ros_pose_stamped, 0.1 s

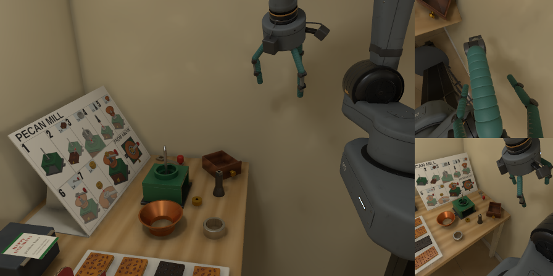R 274 -286 326, -16 -47 -87, 48 -80 34, 128. Camera 361 590 544, 14 -90 -42, -99 -16 0
pose: {position: {x: 0.2744, y: -0.2856, z: 0.3262}, orientation: {x: 0.940, y: 0.226, z: -0.135, w: 0.216}}
gripper: {position: 0.1280}

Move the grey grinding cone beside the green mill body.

pose: {position: {x: 0.2744, y: -0.2856, z: 0.3072}, orientation: {x: 0.940, y: 0.226, z: -0.135, w: 0.216}}
